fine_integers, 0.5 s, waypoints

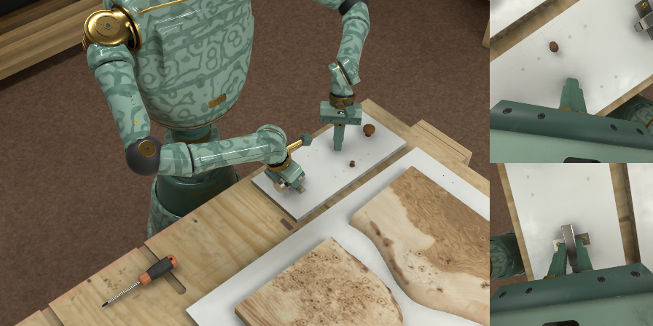R 443 7 939, 1 39 -92, 100 0 1, 17. L 426 196 930, 26 -27 -93, -73 -69 -1, 0. Base. Camera 1263 -820 2274, -52 43 -74, 64 76 -1
44277,685,93861,-20052,-20030,-4126,1715,42601,19615,92979,27089,-11693,5325,0,0,0,0

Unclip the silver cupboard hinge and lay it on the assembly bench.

44383,678,98131,-20051,-20031,-4131,0,42508,19624,92176,27116,-11672,5179,0,6,-19,-1
